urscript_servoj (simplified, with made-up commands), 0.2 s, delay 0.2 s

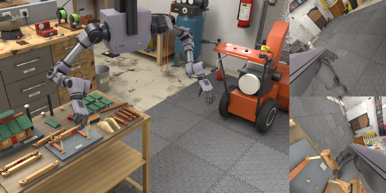R joints -11 48 123 22 -66 -5, 451 -461 876, 14 -45 -88, 93 38 -4, 12, tips 14 34 124, 22 61 125, 5 60 125, -12 43 56, -28 40 51. L joints -48 57 117 8 -30 50, 303 444 739, 0 0 -100, -100 0 0, 96, tips 15 12 123, 26 -105 124, 5 -106 125, -16 -106 122, -40 -102 103. Torso joints 404. Base. Camera 1726 -664 1755, -79 36 -49, 42 91 -1
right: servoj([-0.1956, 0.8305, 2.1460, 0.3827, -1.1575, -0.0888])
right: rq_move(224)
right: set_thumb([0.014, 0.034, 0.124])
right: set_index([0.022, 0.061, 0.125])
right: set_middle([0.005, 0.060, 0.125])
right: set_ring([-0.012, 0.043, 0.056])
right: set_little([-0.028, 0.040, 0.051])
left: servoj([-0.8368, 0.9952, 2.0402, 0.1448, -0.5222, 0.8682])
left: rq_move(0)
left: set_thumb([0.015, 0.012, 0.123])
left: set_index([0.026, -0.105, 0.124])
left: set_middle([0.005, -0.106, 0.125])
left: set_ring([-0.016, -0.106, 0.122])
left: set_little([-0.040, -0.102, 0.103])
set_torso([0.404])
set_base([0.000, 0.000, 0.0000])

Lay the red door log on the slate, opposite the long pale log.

right: servoj([-0.2015, 0.7910, 2.1418, 0.3582, -1.1525, -0.1079])
right: rq_move(255)
right: set_thumb([0.020, 0.070, 0.105])
right: set_index([0.020, 0.041, 0.117])
right: set_middle([0.005, 0.041, 0.115])
right: set_ring([-0.012, 0.042, 0.056])
right: set_little([-0.027, 0.040, 0.051])
left: servoj([-0.8372, 0.9961, 2.0396, 0.1457, -0.5205, 0.8687])
set_base([0.000, 0.000, -0.0002])
